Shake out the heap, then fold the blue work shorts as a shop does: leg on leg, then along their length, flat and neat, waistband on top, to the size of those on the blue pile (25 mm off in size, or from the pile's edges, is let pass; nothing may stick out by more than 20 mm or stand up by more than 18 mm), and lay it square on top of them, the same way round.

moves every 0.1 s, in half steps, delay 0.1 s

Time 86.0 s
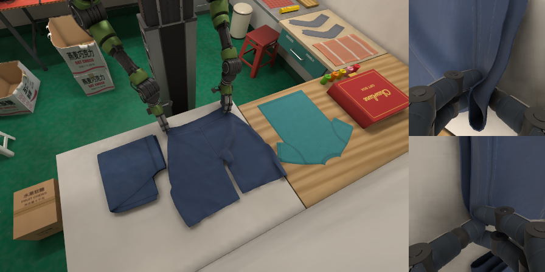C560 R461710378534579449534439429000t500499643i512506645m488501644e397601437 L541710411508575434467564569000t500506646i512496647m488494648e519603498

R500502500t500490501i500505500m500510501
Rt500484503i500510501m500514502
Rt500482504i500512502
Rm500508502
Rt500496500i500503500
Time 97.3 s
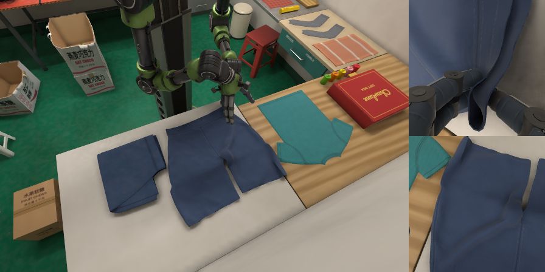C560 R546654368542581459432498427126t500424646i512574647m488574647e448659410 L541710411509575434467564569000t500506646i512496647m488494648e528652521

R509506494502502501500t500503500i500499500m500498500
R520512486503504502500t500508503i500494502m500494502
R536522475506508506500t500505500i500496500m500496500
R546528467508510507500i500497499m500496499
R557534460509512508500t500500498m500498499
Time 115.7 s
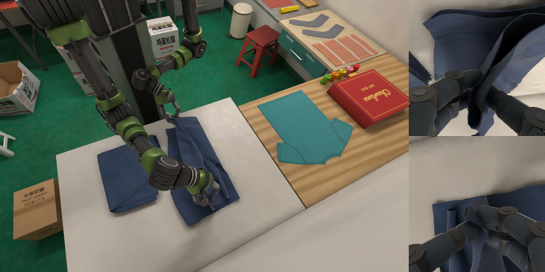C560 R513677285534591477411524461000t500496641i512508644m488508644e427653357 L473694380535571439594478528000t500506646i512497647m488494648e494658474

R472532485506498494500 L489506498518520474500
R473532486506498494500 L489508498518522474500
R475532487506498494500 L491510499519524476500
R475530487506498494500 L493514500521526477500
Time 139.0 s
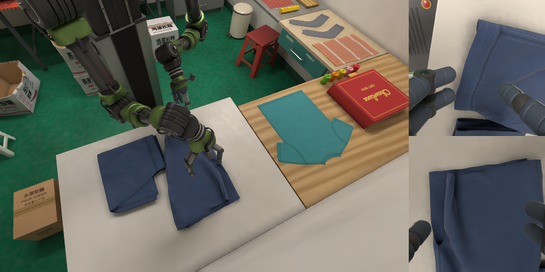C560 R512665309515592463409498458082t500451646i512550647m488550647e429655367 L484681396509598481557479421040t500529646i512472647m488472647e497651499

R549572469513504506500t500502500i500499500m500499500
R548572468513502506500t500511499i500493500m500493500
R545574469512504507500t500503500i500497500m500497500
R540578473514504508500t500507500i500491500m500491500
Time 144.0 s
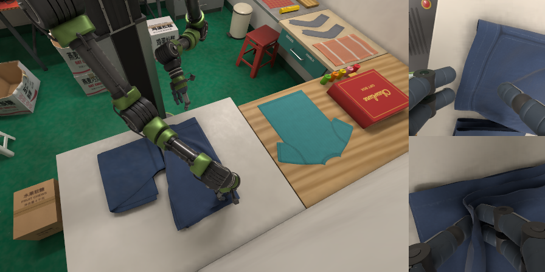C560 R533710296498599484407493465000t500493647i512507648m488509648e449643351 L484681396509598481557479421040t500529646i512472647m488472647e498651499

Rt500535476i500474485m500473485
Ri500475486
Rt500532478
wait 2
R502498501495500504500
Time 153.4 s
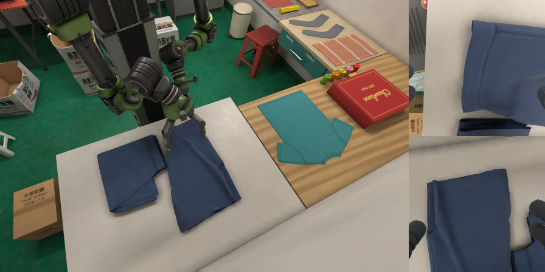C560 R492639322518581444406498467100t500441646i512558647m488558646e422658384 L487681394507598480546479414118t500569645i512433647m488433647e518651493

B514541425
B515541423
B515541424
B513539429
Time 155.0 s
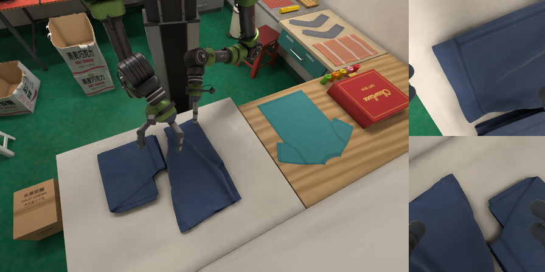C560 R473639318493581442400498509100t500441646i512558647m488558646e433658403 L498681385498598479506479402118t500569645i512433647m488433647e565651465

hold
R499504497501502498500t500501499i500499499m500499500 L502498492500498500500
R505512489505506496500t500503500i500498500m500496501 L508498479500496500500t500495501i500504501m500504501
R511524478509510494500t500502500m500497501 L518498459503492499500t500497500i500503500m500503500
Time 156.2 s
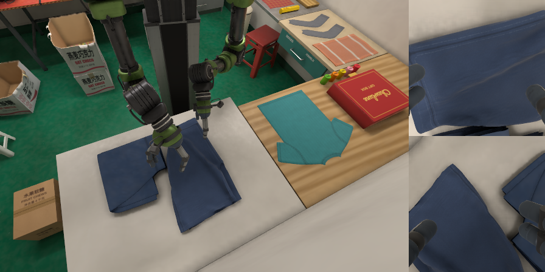C560 R479653305496591459404508528077t500453646i512547647m488547647e436656394 L509680361501599484521485404095t500556646i512444647m488443647e542658457

R519546458517520484500t500503500i500496500m500496500 L536494419504484500500t500495500i500509500m500509500
R521546459517518484500t500504500i500496500m500496500 L536494419505484499500i500505500m500505500
R522546457518518485500t500497500 L536494419504484498500t500492500i500505500m500508500
R522548457518518485500m500499500 L536496419504484498500t500495500i500505500m500505500
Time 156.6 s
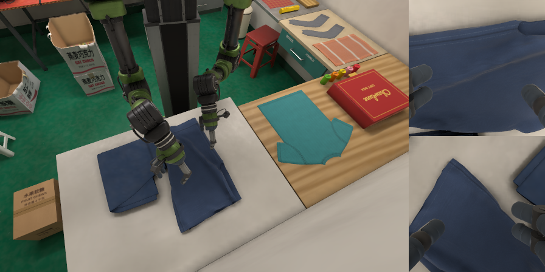C560 R482662298500595469409512539065t500459646i512541647m488542647e438655389 L515680347502599488530488406083t500551646i512451647m488451647e535659444

R520546456517518487500t500501500i500497500m500497500 L537494417503484499500t500492500i500509500m500505500
R519548458517518487500t500505500 L537494417504484500500t500495500i500505500m500505500
R519546458517518487500t500503500i500497500m500497500 L536496419504484500500t500495500i500505500m500505500
R519546460515518490500t500505499i500496499m500496499 L532506424504488500500t500495500i500505500m500505500
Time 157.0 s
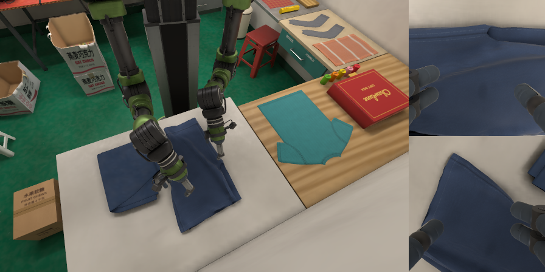C560 R486670290504598480415514550061t500461646i512539647m488539647e439652383 L521679333503600491539490408069t500544646i512458647m488457647e531659430

R520546463513518494500t500511498i500491499m500491499 L527518430506492501500t500495500i500505500m500505500
R520546468512518500500t500502500i500499500m500499500 L526528434506494501500t500495500i500505500m500505500
R519546469512518503500t500507500i500495500m500495500 L524534437508496502500t500495500i500505500m500505500
R519546469511518505500t500497501i500500501m500500501 L524536437508496502500t500497500i500502500m500502500
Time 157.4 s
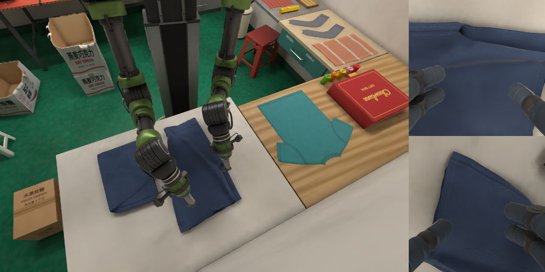C560 R490678284505599488421512560050t500467645i512534646m488534646e442650377 L526683321503600495544494410058t500538646i512463647m488462647e530657419

R520546468511516505500t500499500 L521538438507498504500t500490498i500507499m500507499
R520546468511516505500i500499500m500499500 L521538438507498504500t500497500i500503500m500503500
R520546468511516505500t500501501i500497500m500497500 L521538438507498504500t500494499i500505499m500505499
R519546469511518505500t500504499m500496499 L521538438507498504500t500488497i500510498m500510498
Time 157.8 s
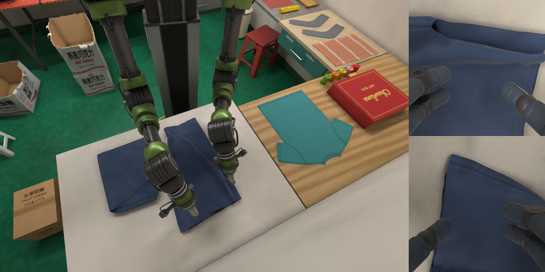C560 R493686278501600495427505568050t500466645i512533647m488533647e446645371 L530689310500600500545500411047t500532645i512468646m488467646e531653408

R519546469510518506500t500503500i500497500m500497500 L522538436507498504500t500499500i500501500m500501500
R519546469510518506500t500505499i500496499m500496499 L524538437507498504500t500496500i500504500m500504500
R519546469511516505500t500510498i500492498m500492498 L523536439507498504500t500504502i500498501m500498501
R518542471511516505500t500502500i500498500m500498500 L521534443507496504500t500498500i500501500m500501500
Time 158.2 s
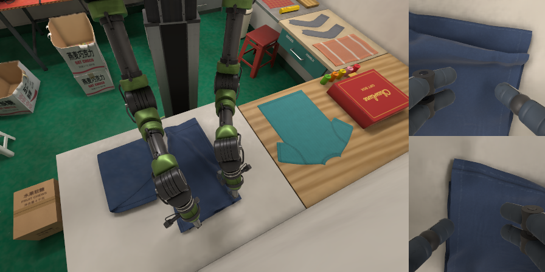C560 R496695273498600502434497575041t500471645i512529646m488529646e450639363 L534696299498600505546506411037t500526644i512472646m488472646e532648397

R516538474510514503500t500506499i500495499m500495499 L520532449t500502501i500500501m500501501
R512530480507512504500t500496501i500501501m500501501 L516526458503498502500t500498500i500501500m500501500
R509522485505508503500t500497501m500501501 L512518470503498502500t500495499i500504500m500504500
R505512491 L506510483t500501500i500501500m500501500
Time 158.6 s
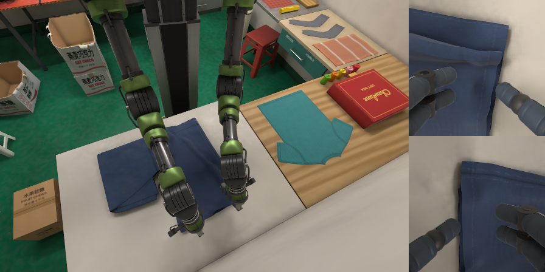C560 R499701268496600508441491580034t500475644i512526646m488525646e455632356 L537702291496600509547510413037t500526645i512473646m488473646e533643387

hold
R499500502500502500500 Lt500504501
Li500499500
hold
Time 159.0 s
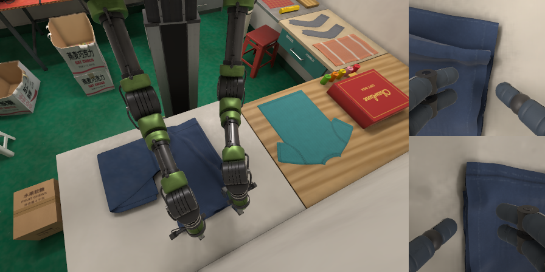C560 R499703267495599509442490581038t500472645i512526646m488527647e455630354 L538703289495599510548511413036t500528645i512474646m488474646e533641386

hold
hold
hold
L499496502
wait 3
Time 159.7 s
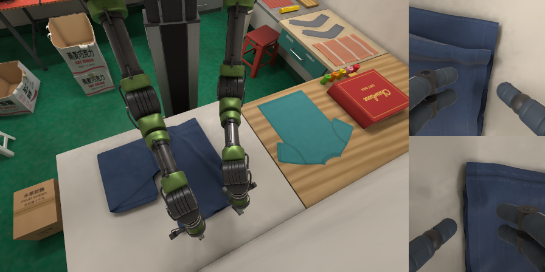C560 R499703267495599509442490581038t500472645i512526646m488527647e455630354 L538702289495599509548511413037t500528645i512473646m488474646e533641386

hold
R501504503 L501504503
R502512504 L502512501
R502522504 L502524501
R504530505 L501532498
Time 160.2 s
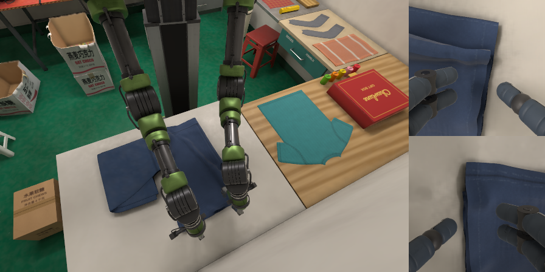C560 R499704267495599509442490581038t500472645i512526646m488527647e456629354 L538704289495599509548511413037t500528645i512473646m488474646e533641386

R504536505 L501536498
R504536505 L502536497
R502530504 L501532498
R502522504t500502500i500498500m500498500 L502524501t500498500i500502500m500502500
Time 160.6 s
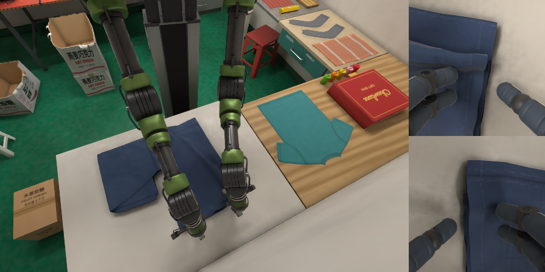C560 R500710268495599509442490581038t500472645i512526646m488527647e457627352 L538710288495599510548511413037t500528645i512473646m488474646e533640384

R500514504t500504499i500497499m500496499 Lt500496499i500503500m500503500
R499504506t500502500i500497500m500497500 L500504504t500497500
R497502510t500504499i500497499m500496499 L498502508t500495499i500503500m500503500
R495500511t500512497i500491498m500491498 Lt500488497i500509498m500509498
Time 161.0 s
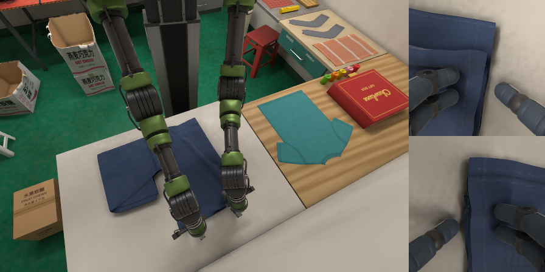C560 R500712268496599509442490581033t500474645i512524646m488524646e457626351 L538712288495599509548510413032t500525645i512476646m488476646e533640384

R494500510t500521492i500484495m500484495 L496502507t500479492i500516495m500516495
R495500509t500528487i500477492m500477492 L496500507t500477491i500519494m500519494
R495498509t500522489i500480492m500480492 L498498508t500477488i500520492m500521492
R495498509t500514494i500485495m500485495 L498498508t500485493i500515495
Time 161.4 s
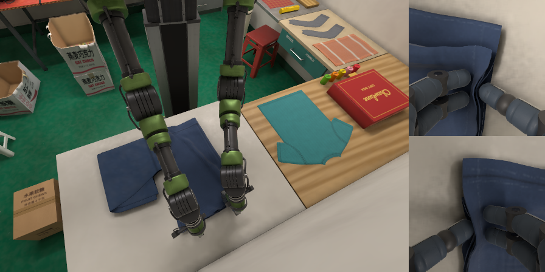C560 R500713269495599509442490581000t500494638i512510642m488510642e456628353 L538713289495599509548511413000t500505638i512490642m488490642e533641385

R496498507t500513495 L498498508t500488495i500512496m500513496
R496498507i500486496m500486495 L498498508t500488495i500512496m500513496
R494500510t500515493i500485494m500484493 L495498511t500485493i500514494m500515494
R492500514t500516492i500484494 L494498513t500484491i500515493m500515493
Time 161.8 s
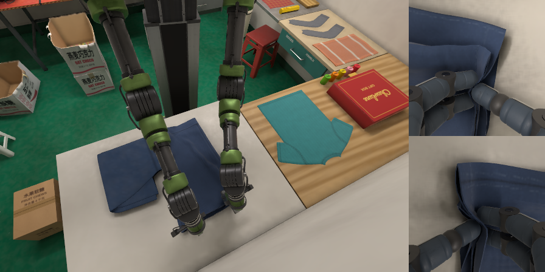C560 R499712270496599509442490581000t500494639i512508643m488509644e456630354 L537712290495599509548510413000t500504639i512493643m488493643e533642386

R492500514i500484493m500483492 Lt500483491i500516493m500516493
Rt500517491
Rm500482492
L501500503t500482490i500517492m500516492
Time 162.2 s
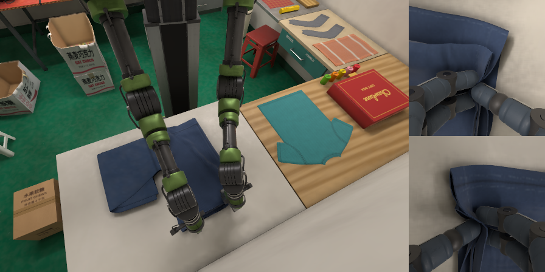C560 R499712271496599509442490581000t500494640i512508643m488509644e455632356 L537712291495599509548510413000t500504640i512493644m488493644e533642387

Ri500484492 Lm500517492
Rt500518490
hold
Lt500481489
R498498503i500483492m500482491 L500496504i500518491m500517491
R496490507498500499500 L499490506498500499500
R494480510497500498500 L498478511497500498500m500518491
R491468515495500497500 L495466516495500497500
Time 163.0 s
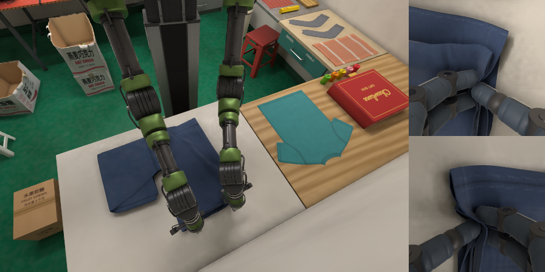C560 R498712271496600509442490581000t500494640i512507644m488508644e454634358 L537712291495599509548510413000t500504641i512493644m488494644e532643389

R490458520492500498500 L492456521493500496500
R486452527492500498500t500518490 L488454528491500495500
R485454533490500497500m500482491 L486456534491500495500
R484456535491500495500 L485460536491500495500
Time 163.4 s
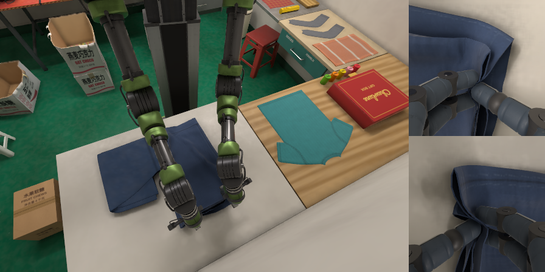C560 R497705274498600505442495581000t500495640i512507644m488508644e450641365 L535705295498600505548505413000t500504641i512493644m488494644e531647395

R486464531493500496500 L486464531493500496500
R488470523495500497500t500518490 L490472524495500497500
R492480516496500500500 L494480517
R495488509
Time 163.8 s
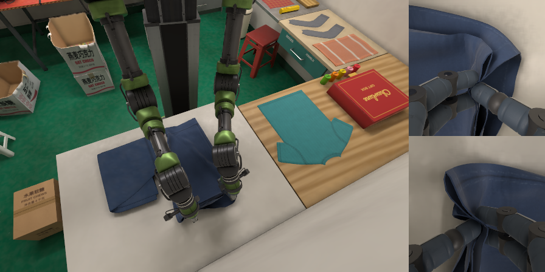C560 R495700279500600501442499581000t500495640i512507644m488508645e447646372 L533699299500600500548500412000t500504641i512493644m488494644e531650401

Ri500482492
hold
Ri500482491
Rt500519489m500481490
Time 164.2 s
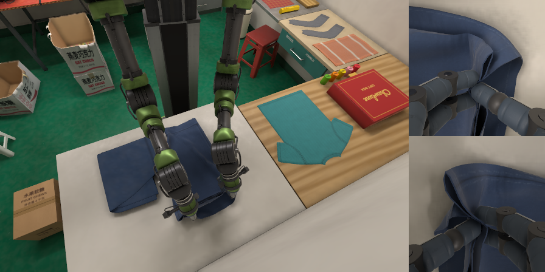C560 R494699280500600500442500581000t500495640i512507644m488508645e447646372 L533699300500600500548500412000t500504641i512493644m488494644e531650401

R499498502
hold
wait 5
R496492507498500499500 L498492508497500501500
R492486516 L492486516
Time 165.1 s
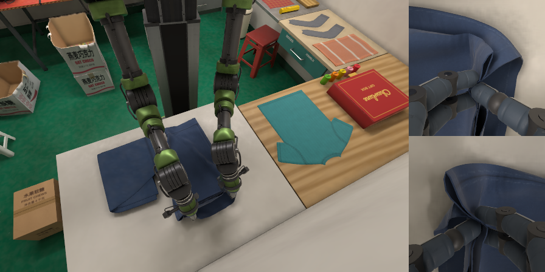C560 R494699280500600500442500581000t500495640i512507644m488508645e447646373 L533698300500600500548500412000t500504641i512493644m488494644e531651402

R488476528497500498500 L488476528497500498500
R483468536497500498500 L484468537497500498500
R479462546497500498500 L482462545497500498500
R476458551495500497500 L479458550495500497500
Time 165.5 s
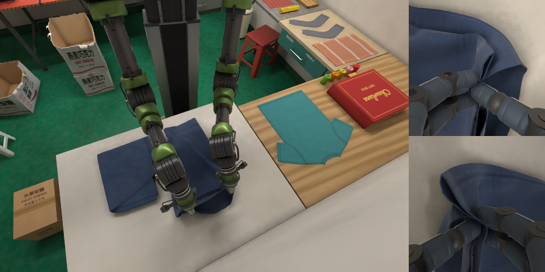C560 R492694285501600498442502581000t500495640i512507644m488508645e444650378 L530694305501600498548498412000t500504641i512493644m488494644e530653407

R475456553 L477456554
R474456554495500497500 L477456554495500497500
R475454553 L475454553
R474454554494500499500 L477456554494500499500
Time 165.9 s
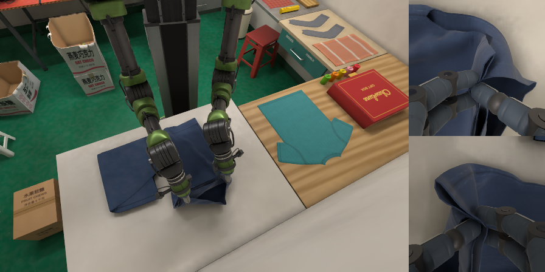C560 R488687294503600495442506581000t500495640i512507644m488508645e440654387 L526687314503600495548494412000t500504641i512493644m488494644e529655414

R474454554 L477454554
R474454554496500500500 L477454554495500497500
R474454554497500498500 L477454554
R474456554495500497500 L477456554495500497500
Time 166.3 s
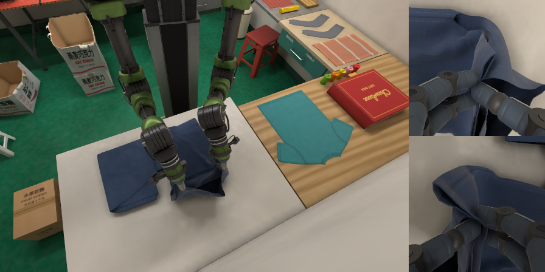C560 R483679302504600492442509581000t500495640i512507644m488508645e437656394 L522679322504600492548491413000t500503641i512493644m488494644e529657420

R474464559493500496500 L475464557493500496500
R471474562489500495500 L471476562489500495500
R469486566487500494500 L471488567487500494500
R469496566485500493500 L471498567485500493500
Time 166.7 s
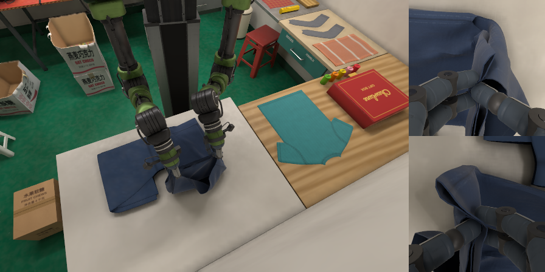C560 R479675312506599487443515581000t500495640i512507644m488508645e432659405 L517674332506599486548485413000t500503641i512493644m488494644e530659429

R471512562487500494500 L474512562488500493500
R474528559489500495500 L475528557490500494500
R476540555489500495500 L476540555490500494500
R475544553489500495500 L477544554489502495500
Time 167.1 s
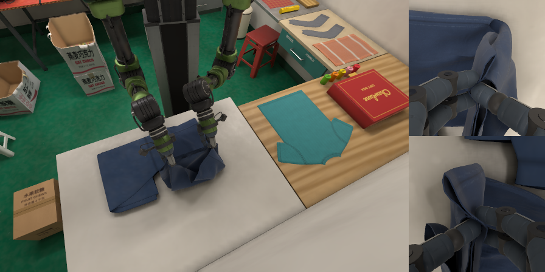C560 R474678322510597480443522579000t500495640i512507644m488508645e424659420 L513678341510597480547477415000t500503641i512493644m488494644e533659440

R474544554489500495500 L477544554490502497500
R474544554491500495500 L477544554490500497500
R475542553491500495500 L478542552491500495500
R479538546491500495500 L478540548491500495500
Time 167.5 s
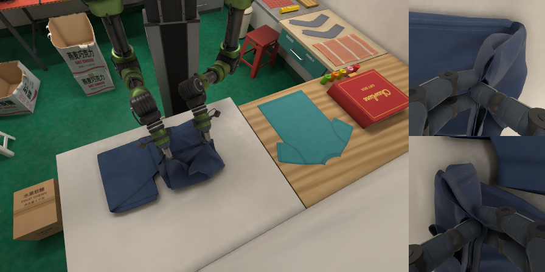C560 R470685330513596474444528578000t500495640i512507644m488508645e418657434 L509685350513596474546471416000t500503641i512493644m488494644e539659449

R482530538492500498500 L483532539
R487522529494500499500 L487524529496500500500
R491514518 L494514517
L497508510498500499500
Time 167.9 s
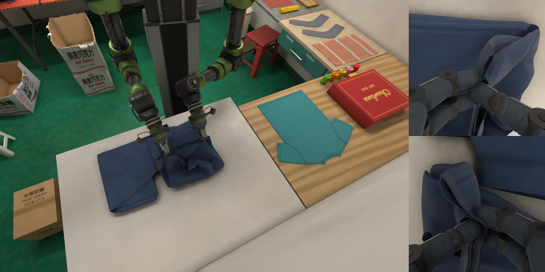C560 R467690336514595471444532577000t500495640i512507644m488508644e414655443 L506689355514595471546468417000t500503641i512493644m488494644e543658453

hold
hold
hold
hold
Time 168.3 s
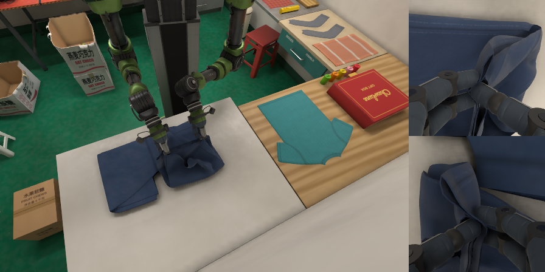C560 R467690336514595470444532577000t500495640i512507644m488508644e413654443 L506690355514594470545467417000t500503641i512493644m488494644e543658453

hold
hold
hold
hold
R499504506498500499500 L499506506
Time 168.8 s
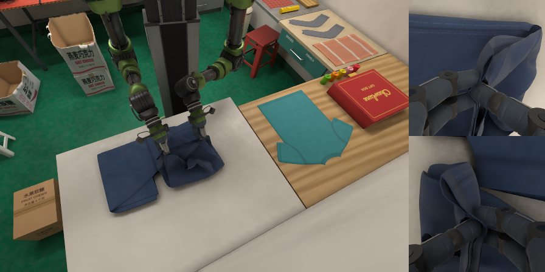C560 R467690336514595470444532577000t500495640i512507644m488508644e413654443 L506690355514594470545467417000t500503641i512493644m488494644e543658453

R494512513 L496514514498500499500
R490520524497500498500 L492524525497500498500
R486528531495500497500 L489530533495500497500
R482534538493500496500 L485536540494500499500
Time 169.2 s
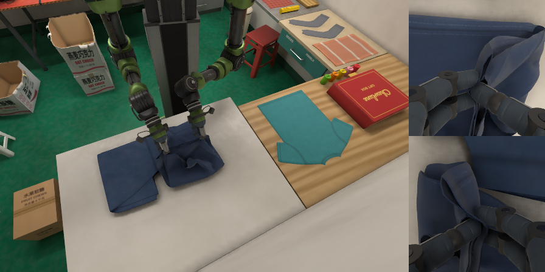C560 R466692338515594469445534576000t500495640i512507644m488508644e411653448 L505692358515594469545466418000t500503640i512493644m488494644e545658454

R479540541492500498500 L485542544492500498500
R478544543490500497500 L484544546492500498500
R480546544490500497500 L484546546491500495500
R479544541489500495500 L484546542491500495500
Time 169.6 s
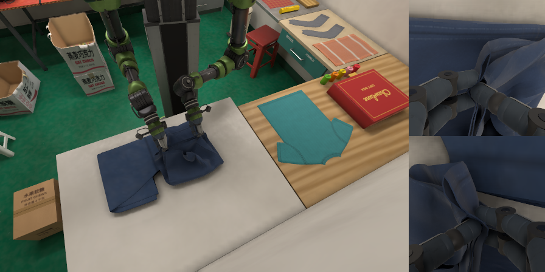C560 R463699345517592465445538574000t500495640i512507644m488508644e407648456 L502698364516592465544461419000t500503640i512493644m488494644e550657455

R483542536489500495500 L486544538491500495500
R485536528490500497500 L488536530491500495500
R489528522493500496500 L493528524
L496518514497500498500
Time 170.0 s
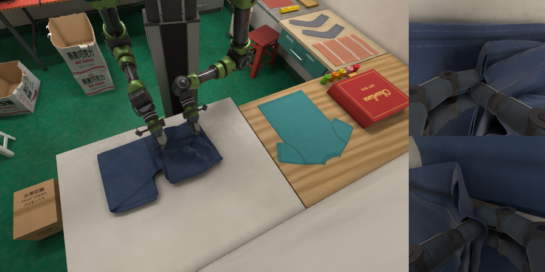C560 R461705350519590460446544572000t500495640i512507644m488507644e405644462 L500705370519589460543455422000t500503640i512493644m488494644e553657454

R497508505 L499510509
hold
hold
hold
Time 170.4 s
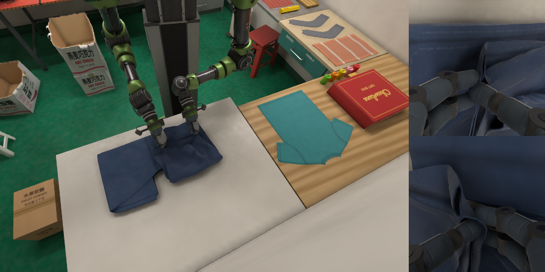C560 R460707352520589459447545571000t500495640i512506644m488507644e405644463 L499706371519589459543454422000t500503640i512493644m488494644e553657454

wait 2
R500496500m500482491
R499492502t500513494i500488494m500487494 Lt500487493i500513494m500513494
R498490503t500499501i500500499m500499499 L501500505t500502501i500500499m500500499
R495490509t500489505i500509502m500508502 L498498511t500512505i500492502m500492502
R492490516t500483505i500513502m500513502 L495494520t500518505i500486502m500486502
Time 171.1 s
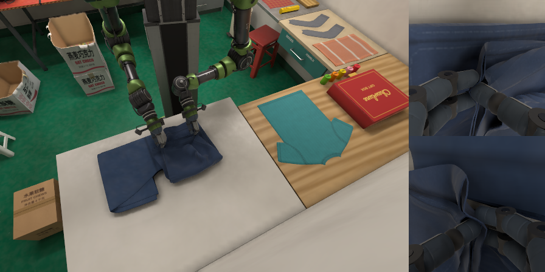C560 R460706352520589459447545571000t500494641i512508645m488508645e405643464 L499706371519589459543454422000t500504641i512492645m488492645e554656454

R489490526t500486504i500510502m500510502 L489490526t500515504i500490502m500490502
R487486532t500490501i500509501m500509501 L485484533t500511501i500491501m500491501
R484480537502500501500t500496500i500507501m500504500 L481478535t500504500i500496500m500496500
R486464531505500503500t500496500i500506500m500505500 L483464532505500503500t500504500i500495500m500495500
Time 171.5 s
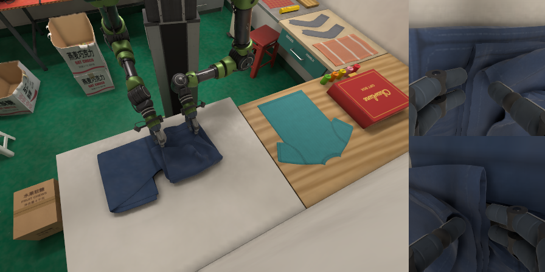C560 R458704356520589459447545572024t500478646i512519647m488520647e403640468 L497704376520589459543454422024t500522646i512481647m488480647e555656452

R490450524509500505500t500497500 L490452524511500505500t500503500i500496500
R494450510511500505500t500497500i500503500m500504500 L497452512513500506500t500504500i500496500m500496500
R498458499511500505500t500496500i500503500m500504500 L506458501511500505500t500503500i500496500m500496500
R500460484511500505500t500496500i500504500m500504500 L515460490510500503500t500504500i500496500m500496500
